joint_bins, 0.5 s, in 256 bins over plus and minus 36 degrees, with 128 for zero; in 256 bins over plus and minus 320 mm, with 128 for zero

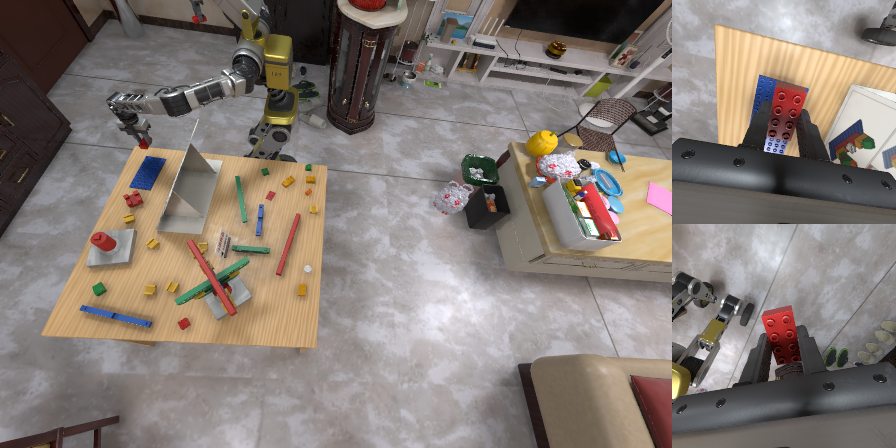R joints 127 66 -108 107 -71 101 0, 389 -320 317, 0 0 -100, 64 -77 0, 30. L joints 102 53 -122 75 104 -72 107, 507 385 122, -1 0 -100, -100 1 1, 30. Torso joints 373. Base. Camera -285 1302 1174, -9 -48 -88, -99 -3 12

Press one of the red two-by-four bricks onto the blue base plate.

128 128 128 128 128 128 128 0 89 123 128 79 141 155 76 48 128 128 128 128
